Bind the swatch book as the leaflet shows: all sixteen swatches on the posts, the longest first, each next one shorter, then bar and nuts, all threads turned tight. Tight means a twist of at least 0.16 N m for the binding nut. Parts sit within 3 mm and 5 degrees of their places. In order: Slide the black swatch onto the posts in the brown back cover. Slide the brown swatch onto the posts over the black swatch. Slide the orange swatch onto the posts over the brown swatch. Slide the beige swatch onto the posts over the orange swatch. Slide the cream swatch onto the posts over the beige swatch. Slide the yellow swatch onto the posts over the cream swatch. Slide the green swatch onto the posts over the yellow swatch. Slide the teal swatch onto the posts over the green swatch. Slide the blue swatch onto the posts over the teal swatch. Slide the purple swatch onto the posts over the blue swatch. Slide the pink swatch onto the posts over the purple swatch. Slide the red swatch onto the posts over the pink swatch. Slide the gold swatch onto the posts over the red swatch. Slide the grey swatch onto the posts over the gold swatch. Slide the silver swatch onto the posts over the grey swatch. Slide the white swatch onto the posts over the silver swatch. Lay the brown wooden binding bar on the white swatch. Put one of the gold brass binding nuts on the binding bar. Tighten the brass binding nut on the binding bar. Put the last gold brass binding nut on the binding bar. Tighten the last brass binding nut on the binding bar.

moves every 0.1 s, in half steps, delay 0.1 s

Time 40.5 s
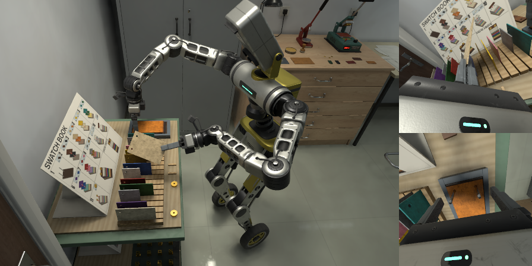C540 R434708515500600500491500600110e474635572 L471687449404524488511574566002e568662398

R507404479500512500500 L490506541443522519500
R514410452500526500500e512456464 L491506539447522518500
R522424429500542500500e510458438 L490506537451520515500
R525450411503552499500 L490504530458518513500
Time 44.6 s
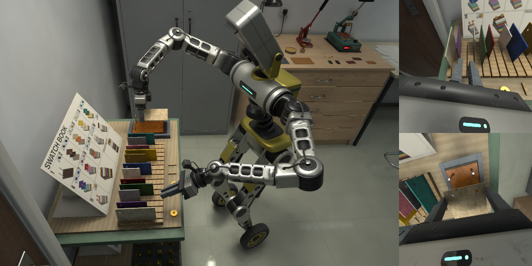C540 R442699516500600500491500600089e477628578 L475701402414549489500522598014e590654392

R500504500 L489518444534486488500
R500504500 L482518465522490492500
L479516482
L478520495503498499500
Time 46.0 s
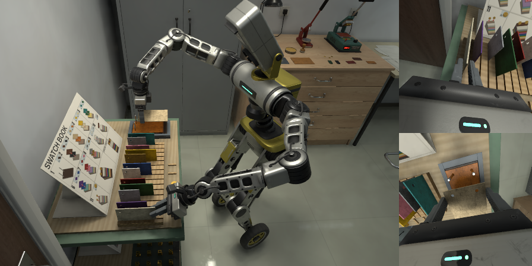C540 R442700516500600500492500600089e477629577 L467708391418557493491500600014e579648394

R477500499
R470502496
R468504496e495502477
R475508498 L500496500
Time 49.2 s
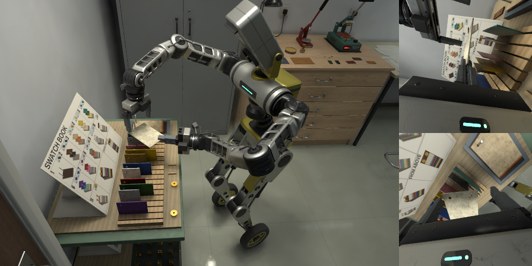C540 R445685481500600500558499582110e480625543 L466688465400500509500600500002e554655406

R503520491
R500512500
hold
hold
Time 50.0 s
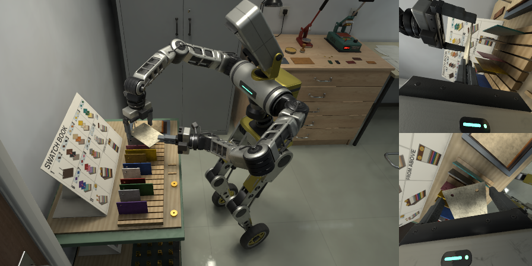C540 R446689477500600500564500577091e481627539 L466688465400500509500600500002e555655406

hold
L500500500500500500512
hold
hold
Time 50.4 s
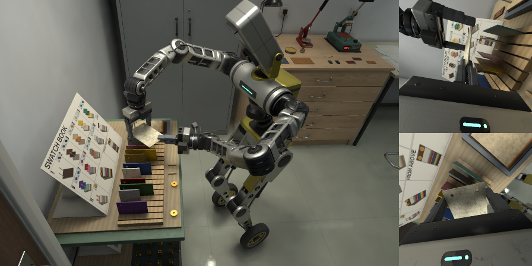C540 R445689477500600500564500577089e481627539 L466688465400500509500600500014e555655406

hold
R501500503 L502502501
R499500515500494500500 L511502499
R497502527500486500500 L522500499
R497504539501478498500 L527502496509496497500
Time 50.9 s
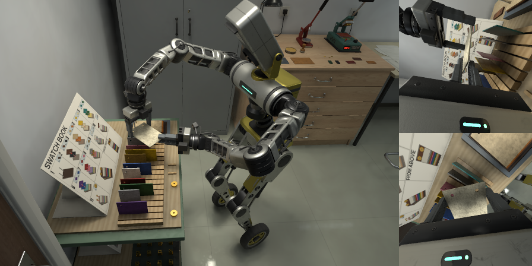C540 R446690478499600500563500578089e480626541 L467689465400500509500600500014e555655405

R496506549501472498500 L527508494523490493500
R496506558500468500500 L518512497538484487500
R496508562500464500500 L507516498549480485500e494524506
R495508566500462500500 L499520497559476482500e491528509
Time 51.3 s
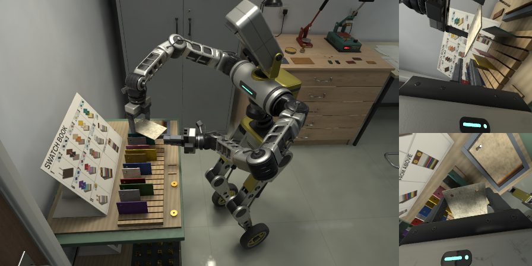C540 R445691488500600500546500589089e478625551 L472690464400504502505599517014e557658404

R494508568501462498500 L493522496566474478500e489528513
R494508568501462498500 L491524497573472476500e492530512
R496512564500464500500 L491524497575470477500e494530511
R495516559500468500500 L491524497573470476500e497528508
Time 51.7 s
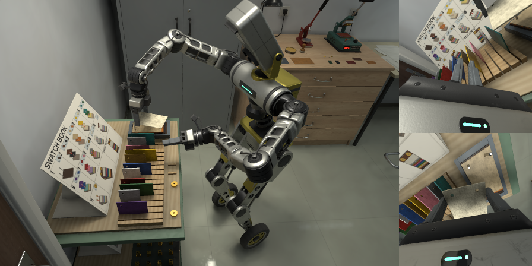C540 R443693503500600500519500598089e477626566 L471695463403522490511577563014e555664406

R496518551500470500500 L491524497571470475500e497524508
R496520543500476500500 L491522497568472479500e500522506
R497520533500482500500 L492520497561476480500
R500518519503490499500 L489522496552480484500
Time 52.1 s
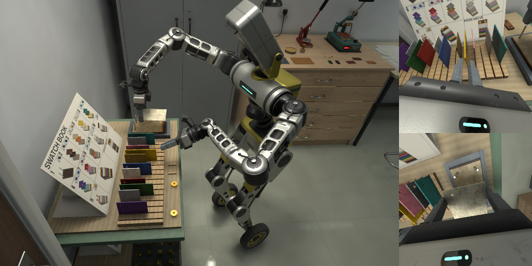C540 R442696514500600499496501600089e477628576 L469700463412545487502532595014e555670408

R500516506 L482522496542484487500
R500512500500500500500 L478520497526490492500
L477518499510496495500
L477516499503500499500
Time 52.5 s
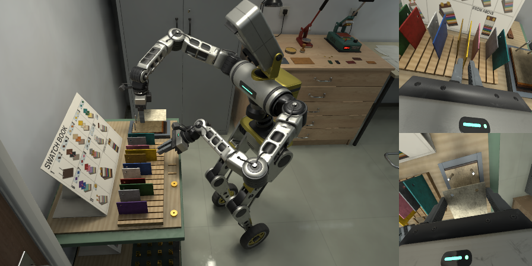C540 R442700516500600500492500600089e477630578 L465704462418557493492501600014e555674409

L477516499
L482514498
L485512499
hold
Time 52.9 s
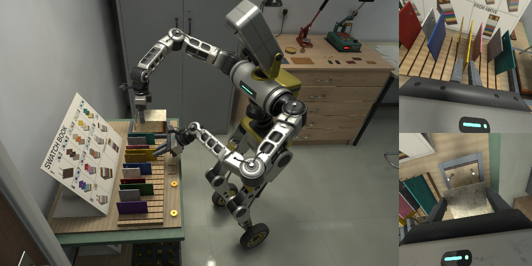C540 R442700516500600500492500600089e477630578 L461708462418557493492500600014e553675411

hold
R500500500
hold
R498500499 L500500500500500500486
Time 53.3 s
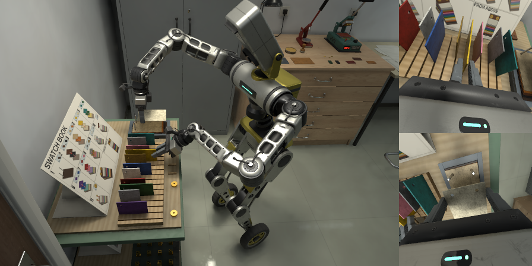C540 R442700516500600500492500600089e477630578 L460709462418557493492500600014e553676412

R490500499
R480500497
R471502499
R469504498500498500500 L500498500
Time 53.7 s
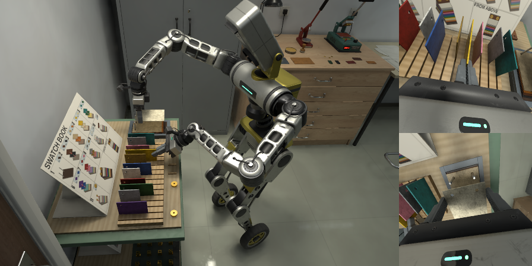C540 R439700516500600500492500600089e476630577 L460709462418557493492500600002e553676412

R477510499 L500494500
R486512497 L500486500
R494514498 L502468501e495478496
R498514499 L504450501e494468494
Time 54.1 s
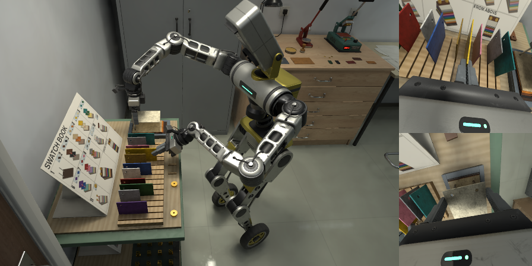C540 R435702516500600500491500600089e475632574 L460706462419558493492500600002e553675412

R500516500 L510434501e497464491
R500522500 L516428501e499464489
R502526501 L523428501e502462488
R502530501 L525432502495500503500
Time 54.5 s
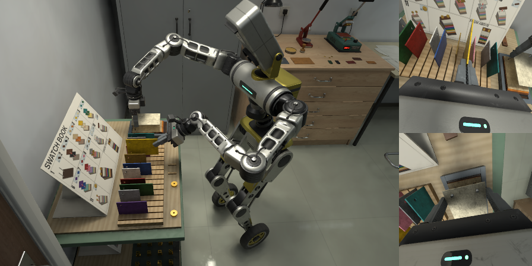C540 R435706516500600500491500600089e475634573 L463692462418557493492500600002e552668410

R500532500 L524446504485504506500
R500532500 L521466507476510509500
R500526500 L515488507467514510500
R500520500500500500521 L507502504460516512500
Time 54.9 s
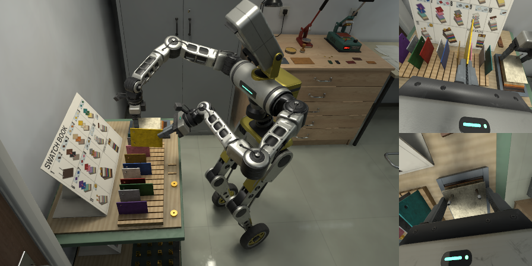C540 R435713516500600500491500600089e474637573 L467682463415552490497513599002e553661408

Re499500496 L502510507453518516500
L497512508448520516500
R500486500 L498512506446522518500e498490499
R500474500 L496512505443524519500e497488501
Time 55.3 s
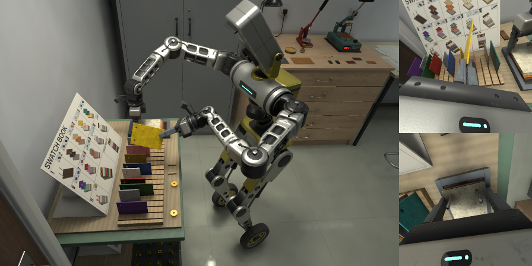C540 R435715516500600500491500600089e474637572 L468684464409538486507548588002e552660408

R500450500 L497512503443524519500
R501428498 L494510504443522519500
R504414489500506500500 L495508503443522519500
R506410475500516500500e510456482 L495508503444522517500
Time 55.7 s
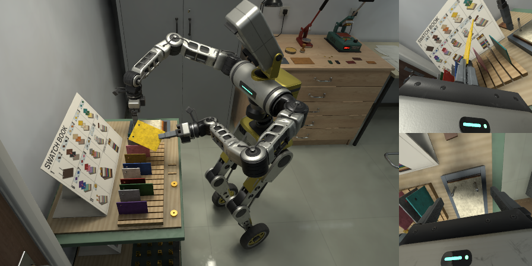C540 R435702515500600500492500600110e475633574 L467687465402519490510581558002e552659408

R513416449500530500500 L494506500446522516500
R520426429500542500500 L495506503451520515500e501484498
R525452411501550498500 L496506501457518515500
R526474403501556498500 L495502503462516513500
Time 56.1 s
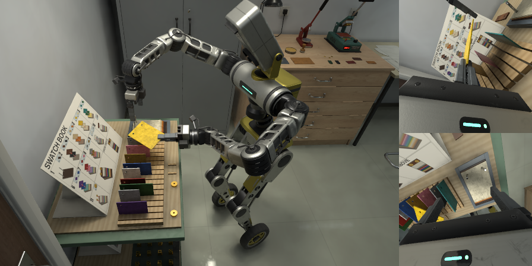C540 R438685503500600499517501599110e477625566 L466688466400506501506598520002e553656407

R527494401500556500500 L496502501472512509500
R525506407500554500500 L496500501481508506500
R522516423500546500500e515506425 L498500499491504503500
R515522442499534502500
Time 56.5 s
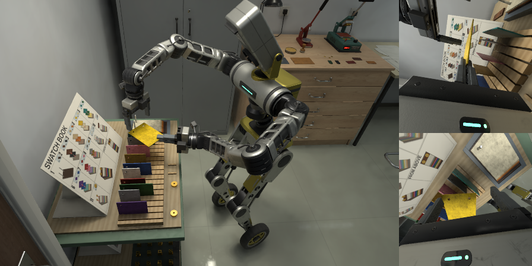C540 R444685483501600500554499584110e479625547 L465688466400500509500600501002e553655407

R508524469499518502500
R503522491 L500500500500500500500
R498512499 L499500502
hold
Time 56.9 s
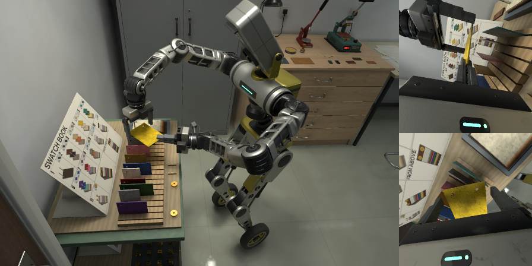C540 R446689477500600500564500577110e481626539 L465688466400500509500600500002e553654407

hold
hold
R500500500500502500465
hold
R500500500500500500500
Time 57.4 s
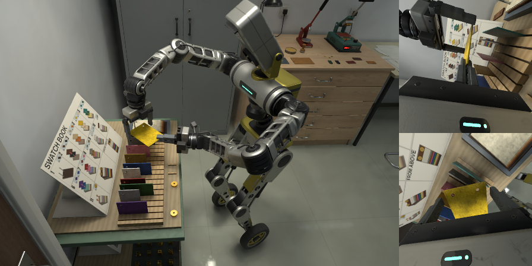C540 R446689477500600500565500576092e481627539 L465688466400500509500600500002e553655407

hold
L502500501500500500512
hold
L500500500
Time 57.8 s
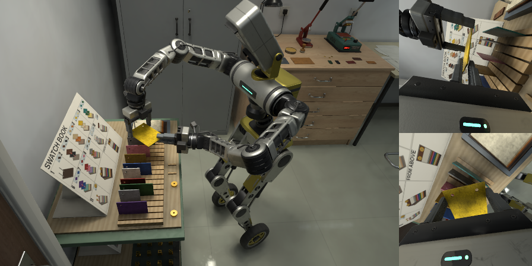C540 R445689477500600500564500577089e481627539 L465689466400500508500600500014e553655407

hold
R499500508500496500500 L504500499
R499502521500488500500 L515500499
R497502533500482500500 L526502492504498499500
R496504543500476500500 L532504481512496496500e522498484
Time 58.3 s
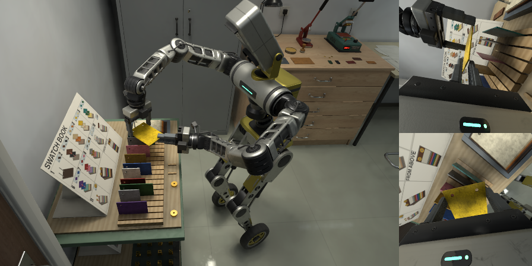C540 R445690479500600500561500579089e480626542 L466689466400500509500600500014e554655406

R497506554500470500500 L527508471524490491500
R496508562500466500500 L516510459535486489500
R496508564501464498500 L506514449547482486500
R495508566501462498500 L501516441554478484500
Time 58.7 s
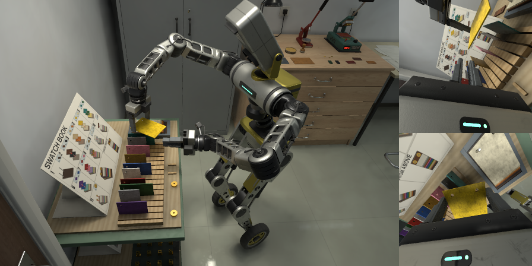C540 R444691490499600500543501590089e478625553 L472690460400505502505598517014e559656403

R495508566500462500500e498498563 L498520436559476482500e533504484
R495510566500462500500e499498559 L496522431561476480500
R496514562501464498500 L497520427564474479500
R496518558502468501500 L497522427566474478500
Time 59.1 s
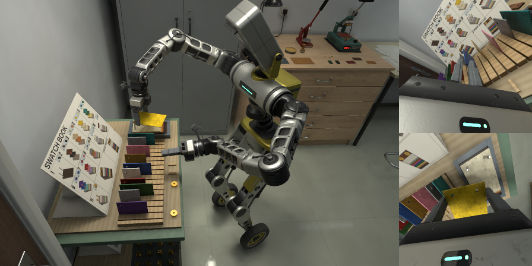C540 R443693504500600499515501599089e477625567 L471694446402519490510581558014e567657399

R496520549502474501500 L496522429565474477500
R496520539500480500500 L496520431562474479500
R498520525501486498500 L497518434559476482500
R499518510 L499518441554478482500
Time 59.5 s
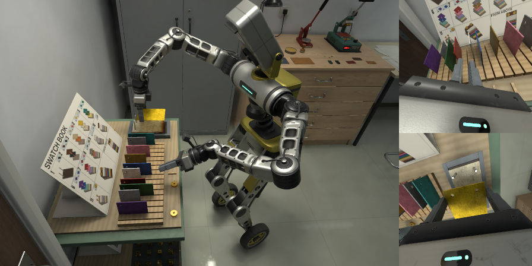C540 R442697515500600500495500600089e477628577 L471699431410541486505542591014e575656395

R501512503500498500500 L496518448547482484500e515480494
R500508500 L489518456540484488500
L484520467528488491500
L479520482515494494500
